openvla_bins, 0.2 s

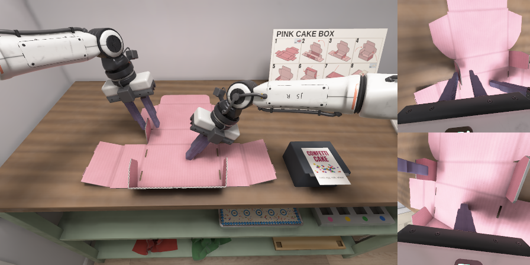R -28 71 579, -50 61 61, 86 33 38, 0. L -160 -28 601, 21 68 70, 98 -15 -14, 35. Base. Head 0 46. Camera 1341, 0 -70 -72

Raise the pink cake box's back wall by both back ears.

128 128 128 128 128 128 1 120 131 136 129 111 145 70 128 128 128 128 128
